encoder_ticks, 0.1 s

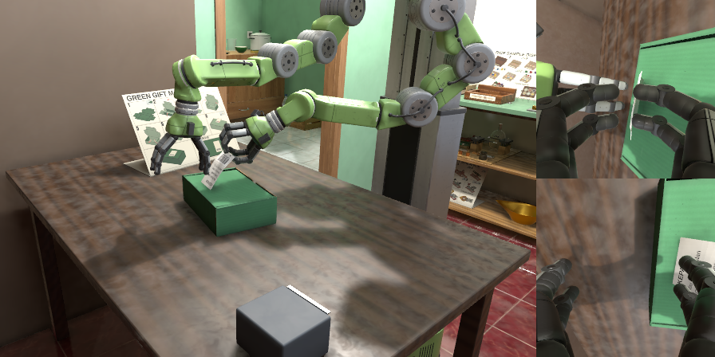R joints -16 45 22 27 30 -103 -134, 694 -38 146, 15 0 -99, -99 -2 -15, 120, tips 18 -68 147, 18 67 147, -18 67 147, -18 -67 147. L joints -28 -39 72 63 8 -45 39, 563 -43 174, 77 -36 -53, -61 -16 -78, 13, tips 19 15 130, 18 -14 130, -18 -15 131, -18 15 131. Torso joints 706. Base. Camera 1003 1071 544, -43 -83 -35, -89 45 2
1871,2563,2297,2352,2386,880,527,120,18,-68,147,18,67,147,-18,67,147,-18,-67,147,1734,1609,2867,2763,2140,1539,2495,13,19,15,130,18,-14,130,-18,-15,131,-18,15,131,706,0,0,2048

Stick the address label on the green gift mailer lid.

1871,2563,2296,2351,2385,881,527,119,18,-67,147,18,67,147,-18,67,147,-18,-67,147,1733,1614,2861,2749,2147,1534,2504,13,19,15,130,18,-15,131,-18,-16,131,-18,15,131,706,0,0,2048
